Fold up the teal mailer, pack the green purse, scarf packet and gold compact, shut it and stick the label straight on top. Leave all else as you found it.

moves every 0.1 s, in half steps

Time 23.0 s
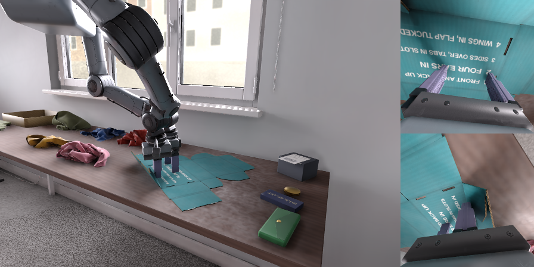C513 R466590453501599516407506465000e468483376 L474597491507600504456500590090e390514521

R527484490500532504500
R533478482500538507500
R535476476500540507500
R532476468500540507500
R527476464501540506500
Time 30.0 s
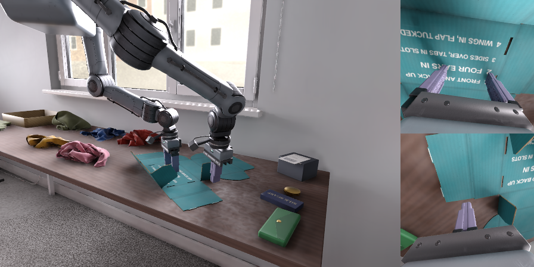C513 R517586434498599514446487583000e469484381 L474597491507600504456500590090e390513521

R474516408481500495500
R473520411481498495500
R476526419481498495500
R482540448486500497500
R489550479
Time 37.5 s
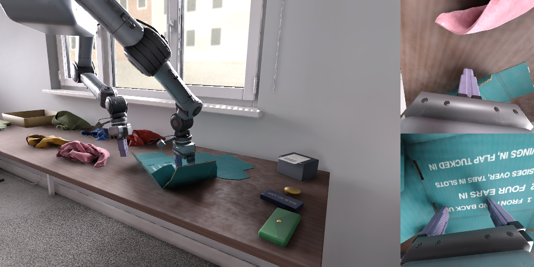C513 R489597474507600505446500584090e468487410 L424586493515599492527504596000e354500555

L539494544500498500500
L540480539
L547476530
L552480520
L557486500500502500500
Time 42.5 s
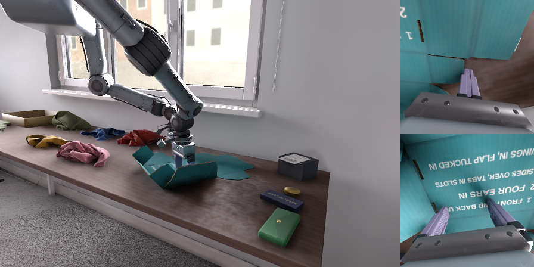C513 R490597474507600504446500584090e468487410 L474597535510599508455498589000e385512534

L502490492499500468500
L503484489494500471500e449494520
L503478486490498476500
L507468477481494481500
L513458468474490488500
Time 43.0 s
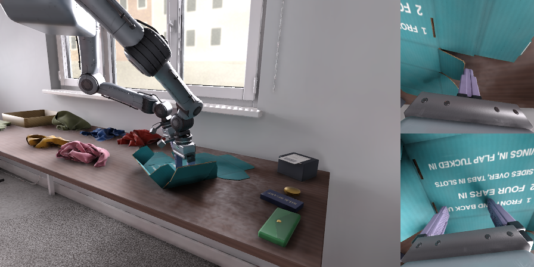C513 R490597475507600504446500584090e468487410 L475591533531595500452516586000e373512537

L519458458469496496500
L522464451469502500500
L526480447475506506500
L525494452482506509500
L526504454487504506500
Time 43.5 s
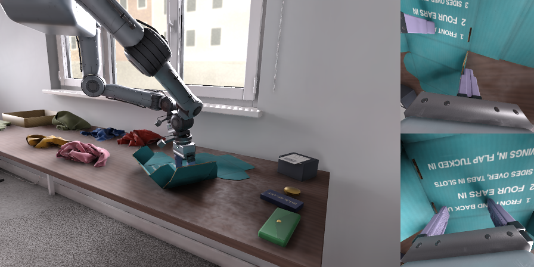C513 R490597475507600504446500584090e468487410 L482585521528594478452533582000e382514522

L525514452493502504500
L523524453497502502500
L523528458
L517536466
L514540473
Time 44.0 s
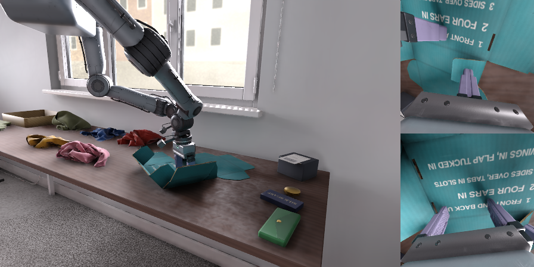C513 R490597475507600504446500584090e468487411 L488593510526593476453534581000e390514521

L507528484
L501506497
L494482509
L487466517
L482464528
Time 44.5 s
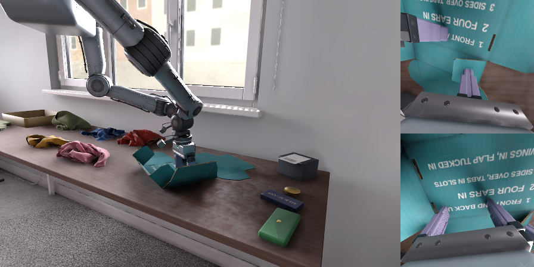C513 R490597475507600504446500584090e468487411 L488590511527593476453535581000e389514521

L479470534
L476480541
L472490546501500502500
L454494554507504507500
L437496562513508510500
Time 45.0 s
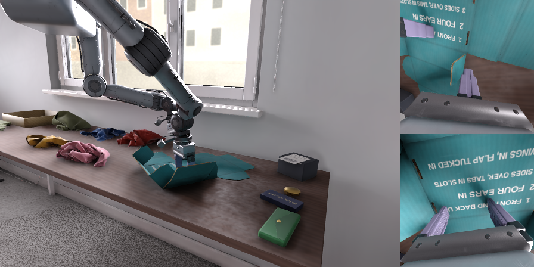C513 R490597475507600504446500584090e468487410 L478585524523595479454530583000e384514520

L429498565517510513500
L422502557516510514500e460496522
L415506545516506514500
L409512535517502516500
L406516527515500517500
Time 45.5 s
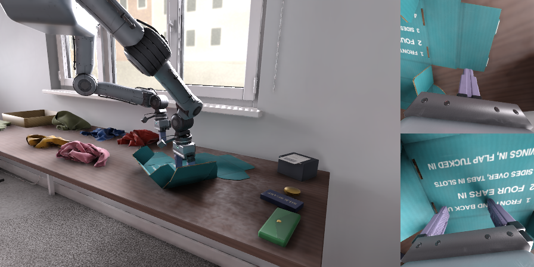C513 R490597475507600504446500584090e468487411 L456587537509599493456511589000e371513526

L410516525514500515500
L411520524514500515500
L418528520514502515500
L448542511
L479550501502500503500
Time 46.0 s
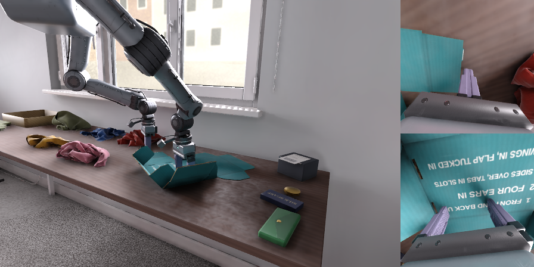C513 R490597475507600504446500584090e468487411 L437595542498600503456497590000e357508535

L497532495
L504510491
L504502488
L507502484
hold
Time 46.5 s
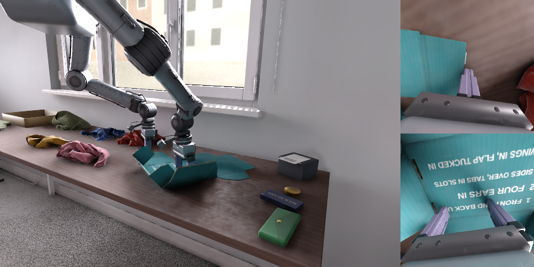C513 R490597475507600504446500584090e468487411 L438597540498600503456496589000e358508537

hold
L505496497504502483500
L508490498509502469500
L508482498506502464500
L507478493501502464500e458456561
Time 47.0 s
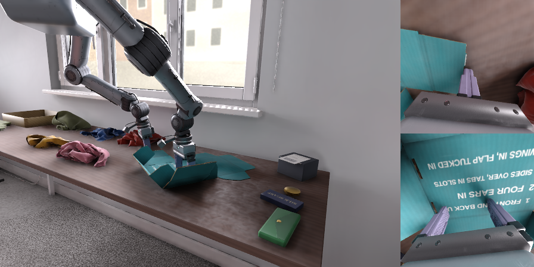C513 R490597475507600504446500584090e468487411 L439595540519598508456501590000e351501549

L505472490500498465500e462460545
L506466487494494468500e461466524
L509460480486492473500e462474507
R497514495 L511454477480490479500e467480499
L514452473479492485500
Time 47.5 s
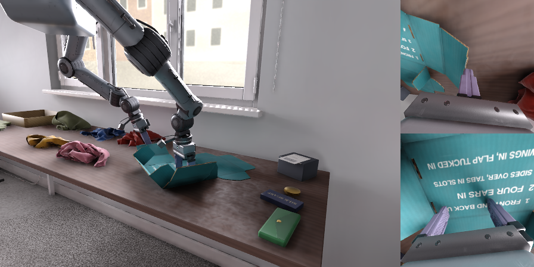C513 R490597475507600504446500584090e468487411 L440586537540591503452518586000e341493555

L514454470481498488500
L516456469483500492500
L517458466483502496500
L518460465483502499500
L520464464485504502500
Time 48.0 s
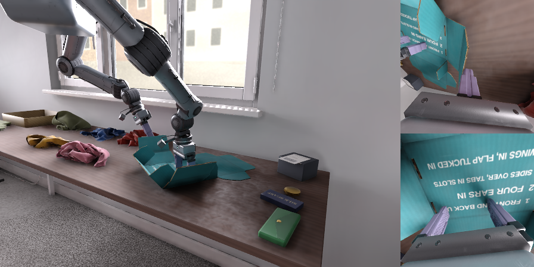C513 R490597475507600504446500584090e468487411 L444574529546588489453534582000e339491556

L521468461483506506500
L522476463480506510500
L511510479481508512500
L501544494481510514500
L500558496480512517500
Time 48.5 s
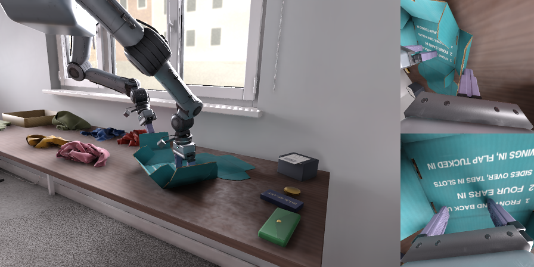C513 R490597475507600504446500584090e468487411 L448575523534589470455544578000e349496558

L505552490480512517500
L513528475485510514500
L518498468492506510500
L523480460499504506500
L524476455502502503500
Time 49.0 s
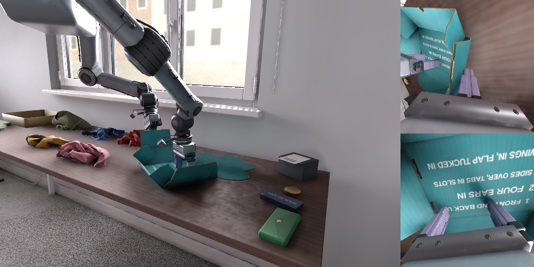C513 R490597475507600504446500584090e468487411 L453578515523589460456546577000e363502558

L525478449504500502500
L527482448507500503500
L529490447507500503500
L527496453505500504500
L515498472
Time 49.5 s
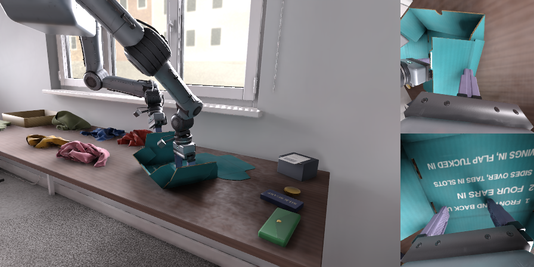C513 R490597475507600504446500584090e468487411 L459575503520591464455541579000e373507551

L503498493
L489500516
L481500530496500498500
L476502538
L476504538496498498500
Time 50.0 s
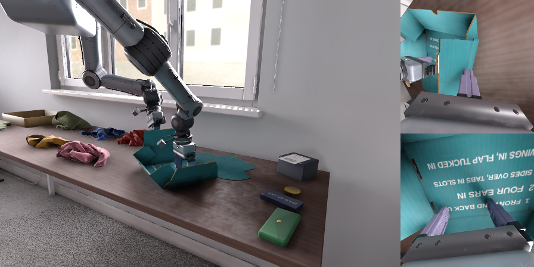C513 R490597475507600504446500584090e468487411 L456575509521590463455543578000e370505554

L477508535496500498500
L477514535496500498500
L478516537496500498500
R497512495 L479512539
R497506495 L480490559508500505500
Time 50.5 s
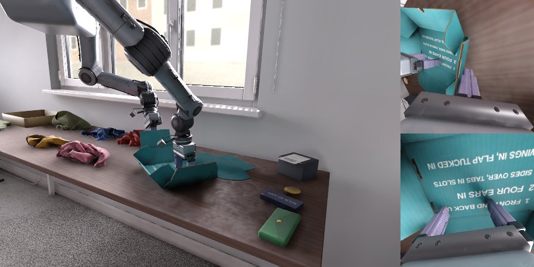C513 R490597475507600505446500584090e468487411 L451577519522589460456546577000e363501559

R497498495 L486468577516500511500
R495492496 L517458574523500514500e554484549
R497486499 L551458556524500516500e602482555
R500484500 L576462540522500517500e638474553
R495486503 L586468529520500518520e652468538
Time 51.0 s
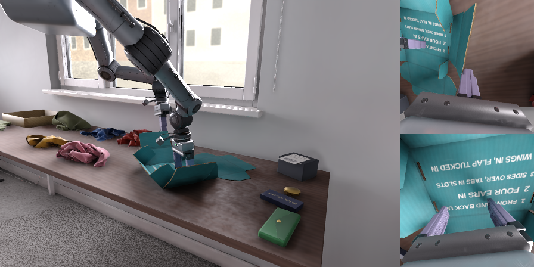C513 R489594475508600504446501584090e468486409 L461567535510597479451523584000e382495572

R486494504 L582486508513502520500e656468517
R482500502 L578506485505504523500e654462499
R482502502 L573522469499504524500e646464474
R484502505 L572532456494504525500e637470448
R483502506 L563536450493504523500e626472434
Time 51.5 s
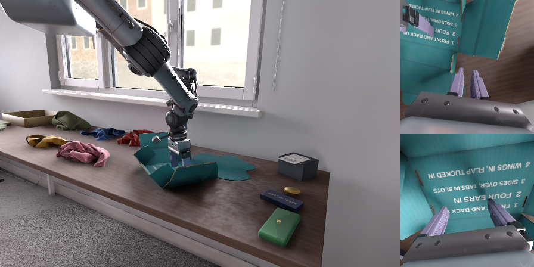C513 R484594476508600504446501584090e468487408 L482571528487597480450511586020e422486569

R485502502 L554532455494502520500e614468425
R488506503 L545528466494502518500e594466423
R494518501 L523526481e554480450
R498524501 L503522493e516496483
R497516502 Le499502498
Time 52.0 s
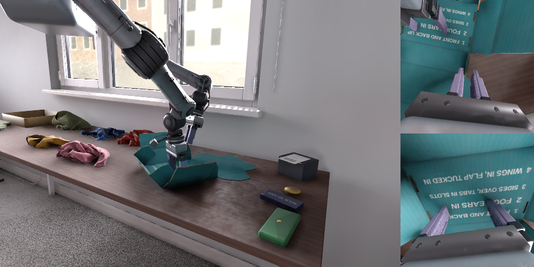C513 R482597476507600504446501584089e466489409 L489577521477595477451509587020e442480554

hold
hold
hold
hold
R500510500 L498536492501502502497
R500514500 L495566484503504501496
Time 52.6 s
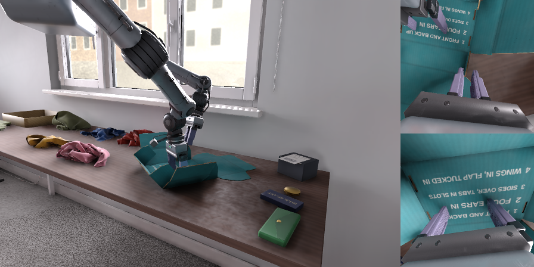C513 R482597476507600504446500584090e466488409 L489581521477595478451508587020e443481551

L491560482
L491538494
L496518500500500500497
hold
L500500500500500500497
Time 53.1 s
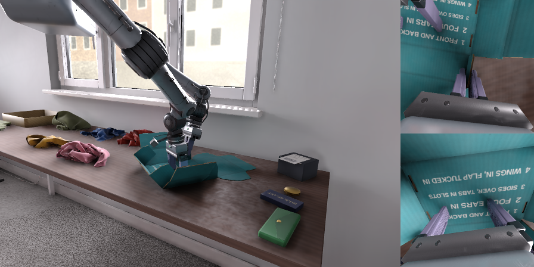C513 R482597476506600504446500584090e466488410 L487590519476595479452508587013e444483543

hold
R499514498501502497500 L498500501500500500497
L498500501502500499500
L496498498508500490500
L493494497515500482500
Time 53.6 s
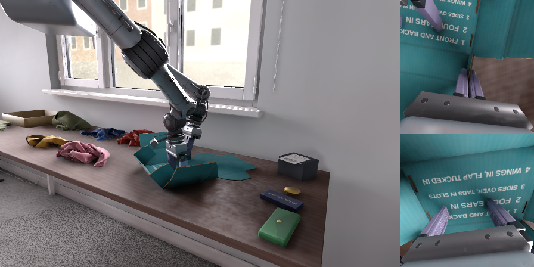C513 R482597476507600504446500584090e466489410 L487590518477595480452507588007e442484546

L491492496516500476500
L489490493517500473500e437524555
L487490494518500472500e441522541
L486492492518498472500
L486494492519498474500
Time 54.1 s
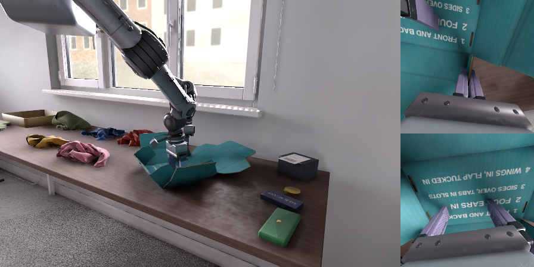C513 R482597476507600504446500584090e466488410 L486587517501600496453504588007e427489560

L483494492519498474500
L481494488518500475500
L478496488516500476500
L471498483512498485500
L459502476507496496500
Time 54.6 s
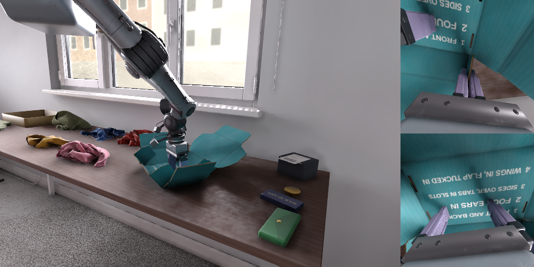C513 R482597476507600504446500584090e466488410 L482585515526596515452500588007e419491564

L454508472504494502496
L452516471500494504497
L453522473498494504500e491514489
L455528473497496502508
L460534477496498500500
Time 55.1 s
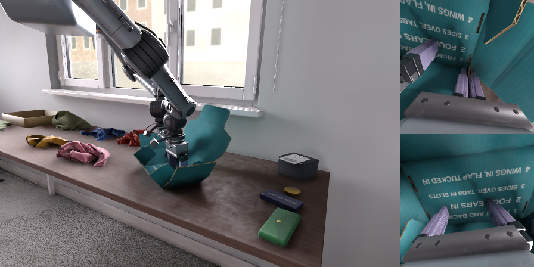C513 R482597476507600504446500584090e466489410 L472587509525595518446498584007e416495562

R499512498 L459540479496500500508
R499484498 L474530485
R500444496501504497497
R504424491499496498500e528472466 L496506498498500501500
R503434482498480501500
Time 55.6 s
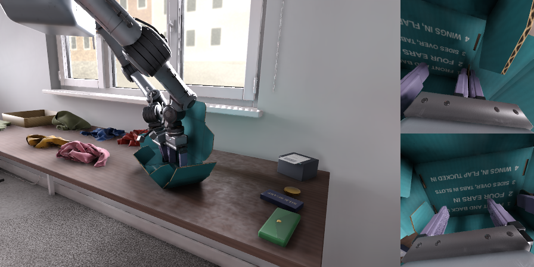C513 R482587475508600504446501584090e469486405 L467592506525595516446500584007e415495562

R498450478498470501500
R496460474496468500497
R496464474496466500500
R495464473497466502497
R496464470497466502500
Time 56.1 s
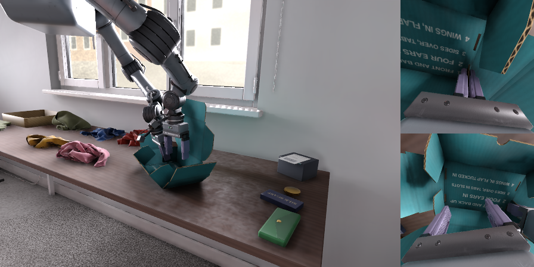C513 R482576470506600504425502566081e475479397 L467592506525595516446500584007e415495562

R494468471497466502497
R492476472497466502500
R495484473496466500497
R494490475498466501500e511480484
R495494477498466501497
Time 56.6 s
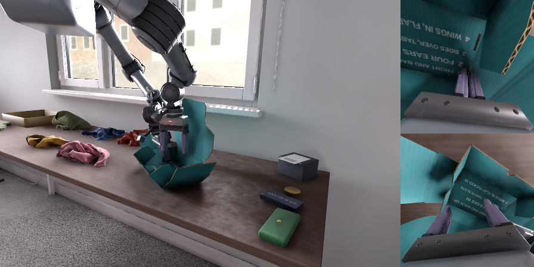C513 R480569462504600503406503535075e478474391 L467592506525595516446500584007e415495562

R495498477498466501500
R493502476498466501500 L498504501
R493502476498466501500
R494502475498466501500
R494502475498466501500
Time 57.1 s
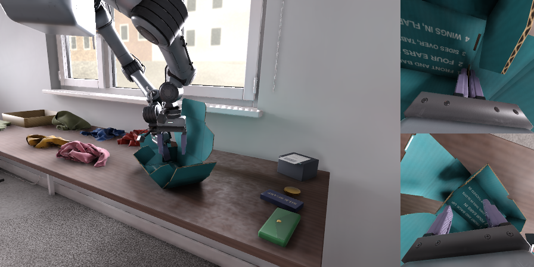C513 R479569455502600502400502503072e480470386 L467592506525595516446500584007e415495562

R494502475498466501500
R493502476498466501500
R494502478498466501500
R495504480497466502500
R495504480497466502500
